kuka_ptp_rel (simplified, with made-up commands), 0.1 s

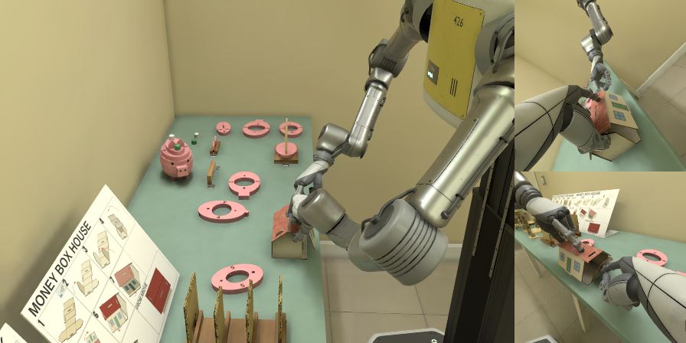R joints -8 59 -56 111 2 -9 75, 340 -226 800, -13 55 -83, 97 23 0, 0, tips 27 86 102, 31 118 131, 5 44 71, -10 41 64. L joints 45 35 -99 102 -5 -12 32, 424 -72 844, 25 -30 -92, 14 95 -27, 38, tips 15 -29 135, 31 -122 129, 6 -43 69, -11 -40 63. Torso joints 872. Base. Camera 632 1018 1606, -9 -88 -47, -99 11 -2

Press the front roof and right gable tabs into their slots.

R: PTP_REL {A1 0.19, A2 -0.27, A3 -0.12, A4 0.51, A5 -0.08, A6 -0.81, A7 0.05}
L: GRIP(36.0)
